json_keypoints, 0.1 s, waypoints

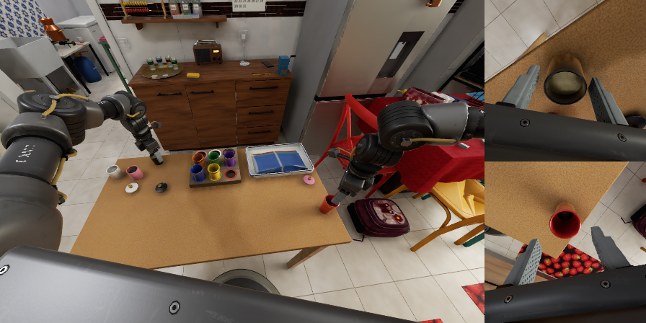R 457 -277 138, 0 0 -100, 87 -49 0, 66. L 597 519 42, 0 0 -100, -50 -87 1, 66. Base. Camera 127 12 632, 64 10 -76, 15 -99 0
{"right": {"points": [457.7, -276.9, 258.2, 419.8, -255.7, 138.3, 494.7, -297.9, 138.0]}, "left": {"points": [597.1, 519.3, 161.6, 575.4, 481.7, 41.8, 617.9, 556.0, 41.4]}, "base": [0.0, 0.0, 0.000]}

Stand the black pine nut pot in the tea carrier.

{"right": {"points": [458.1, -276.8, 257.8, 420.2, -255.6, 138.0, 495.1, -297.8, 137.6]}, "left": {"points": [596.0, 519.1, 162.0, 576.9, 484.3, 42.0, 615.8, 553.7, 42.1]}}
